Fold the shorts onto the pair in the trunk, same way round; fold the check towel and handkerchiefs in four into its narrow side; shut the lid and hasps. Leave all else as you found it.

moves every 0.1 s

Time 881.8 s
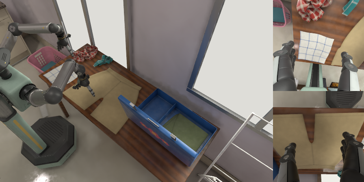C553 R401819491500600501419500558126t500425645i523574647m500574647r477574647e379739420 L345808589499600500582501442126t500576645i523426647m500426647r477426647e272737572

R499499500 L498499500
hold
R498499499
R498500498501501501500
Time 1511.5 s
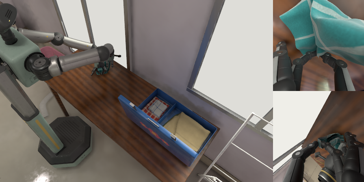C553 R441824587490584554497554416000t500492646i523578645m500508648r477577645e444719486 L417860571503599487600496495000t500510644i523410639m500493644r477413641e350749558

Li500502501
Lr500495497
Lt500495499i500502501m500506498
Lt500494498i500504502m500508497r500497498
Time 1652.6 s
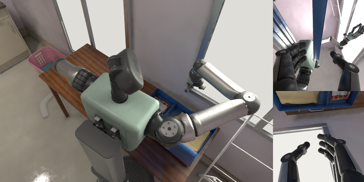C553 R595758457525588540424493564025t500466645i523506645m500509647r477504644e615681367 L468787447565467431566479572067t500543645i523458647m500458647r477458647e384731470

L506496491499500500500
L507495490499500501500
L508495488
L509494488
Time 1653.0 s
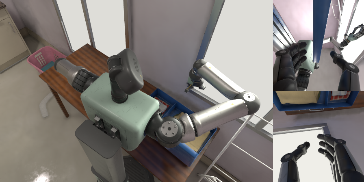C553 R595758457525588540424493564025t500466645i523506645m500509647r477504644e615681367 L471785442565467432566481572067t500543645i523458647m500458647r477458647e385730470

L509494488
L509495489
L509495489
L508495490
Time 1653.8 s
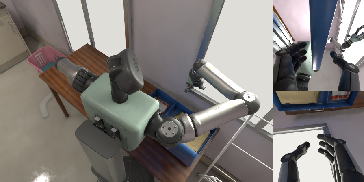C553 R595758457525588540424493564025t500466645i523506645m500509647r477504644e615681367 L477782436565467432566481572067t500543645i523458647m500458647r477458647e386729472

hold
hold
L501499499499500500500t500497500i500503500m500503500r500503500
L502499500498500501500t500493500i500507500m500507500r500507500
L502499501t500490500i500510500m500510500r500510500
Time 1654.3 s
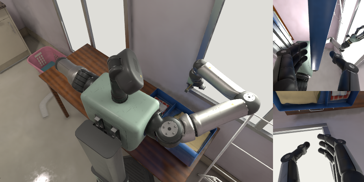C553 R595758457525588540424493564025t500466645i523506645m500509647r477504644e615681367 L478782436565466432566482573060t500540645i523462647m500462647r477462647e386730471

L503498502498500502500t500488500i500512500m500512500r500511500
L503498502498500502500t500488500i500512500m500512500r500512500
L503498502498500502500t500498500i500501500m500501500r500501500
L504498503498500502500t500493498i500502499m500503499r500504499
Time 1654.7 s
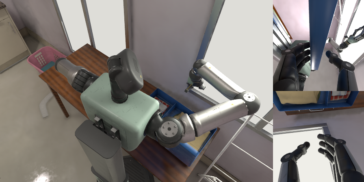C553 R595758457525588540424493564025t500466645i523506645m500509647r477504644e615681367 L479781438566466433567486573043t500530645i523471647m500470647r477469647e385730471

L504498504t500484494i500506497m500507497r500508497
L504498504498500501500t500475490i500513496m500514496r500515496
R500500498 L504498503498500502500i500512497
L504498503498500502500t500482493i500515497m500515497r500515497
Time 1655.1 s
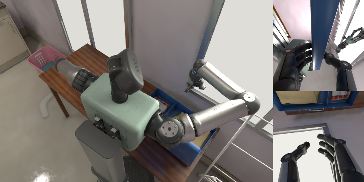C553 R595758457525588540424492564025t500466645i523506645m500509647r477504644e615681367 L481781439567466434567490573021t500515640i523477644m500477645r477476645e386731470

L504498504498500502500t500490498i500511499m500511499r500511498
L503498504498499502500t500491498i500509499m500509499
L503498504498499502500t500493498i500506499m500506499r500506499
L503498503t500496499i500502500m500502500r500502500
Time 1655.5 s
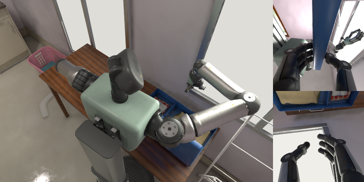C553 R595758457525588540424492564025t500466645i523506645m500509647r477504644e615681367 L483780441567466435568494573020t500517642i523479645m500479645r477479645e386732470

L504498503498499501500t500501501i500499501m500499501r500499501
L504498503498499502500t500503501r500499501
L503499503498499502500t500504501i500499500m500499500r500498500
L503499503498500502500t500505501i500499500m500499500r500499500
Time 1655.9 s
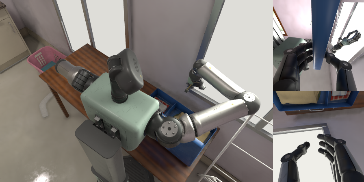C553 R595758457525588540424493564025t500466645i523506645m500509647r477504644e615681367 L484780443569465436568498574026t500520643i523477646m500477646r477477646e386733469

L504499502498500502500t500502501i500502500m500502500r500502500
L503499502t500504501i500500501m500501500r500501500
L501499500t500503501
hold
hold
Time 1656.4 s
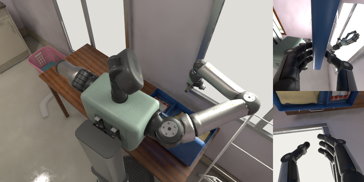C553 R595758457525588540424493564025t500466645i523506645m500509647r477504644e615681367 L485780444569465437568500574030t500524645i523476647m500477646r477477646e386733469

hold
L501499500i500501499
L503498502499500501500
L505498504498500502500
L506499505497500503500
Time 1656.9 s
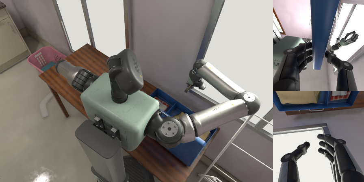C553 R595758457525588540424493564025t500466645i523506645m500509647r477504644e615681367 L486780445570466437568502574030t500524645i523477647m500477646r477477646e386734469

L508499507496500504500
L509499509495500505500
L511499511495500505500
L512500512494500505500m500500501
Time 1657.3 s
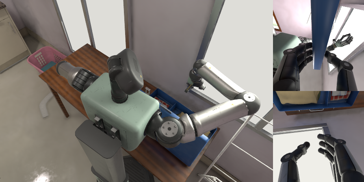C553 R595758457525588540424493564025t500466645i523506645m500509647r477504644e615681367 L490780449572466439567511573030t500524645i523477646m500477646r477477646e387736469

L512501512493499506500i500501500
L513501512493499506500
L512501512494500506500m500501499
L512502512494500506500
